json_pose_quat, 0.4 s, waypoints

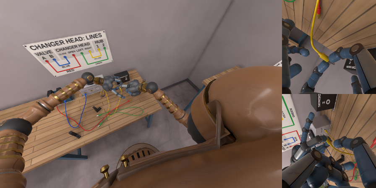R 629 -134 175, 70 50 -51, -71 50 -49, 0, tips 0 28 137, 30 0 179, 0 -24 92, -29 0 179. L 690 -106 139, 0 -71 -71, 14 70 -70, 6, tips 0 12 161, 115 0 177, 0 -13 162, -116 0 177. Base. Camera 102 -33 809, 52 -25 -81, -44 -90 0
{"right": {"position": [0.629, -0.134, 0.175], "rotation": [0.495, -0.498, 0.712, 0.004], "gripper": 0.000, "thumb": [0.000, 0.028, 0.137], "index": [0.030, 0.000, 0.179], "middle": [0.000, -0.024, 0.092], "ring": [-0.029, 0.000, 0.179]}, "left": {"position": [0.690, -0.106, 0.139], "rotation": [0.027, 0.067, 0.921, -0.382], "gripper": 0.006, "thumb": [0.000, 0.012, 0.161], "index": [0.115, 0.000, 0.177], "middle": [0.000, -0.013, 0.162], "ring": [-0.116, 0.000, 0.177]}, "base": [0.000, 0.000, 0.000]}

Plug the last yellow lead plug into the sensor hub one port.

{"right": {"position": [0.661, -0.106, 0.149], "rotation": [0.507, -0.484, 0.713, -0.015], "thumb": [0.000, 0.035, 0.122], "middle": [0.000, -0.022, 0.103]}, "left": {"rotation": [0.027, 0.066, 0.921, -0.382], "gripper": 0.000, "thumb": [0.000, -0.003, 0.148], "middle": [-0.001, 0.009, 0.144]}}
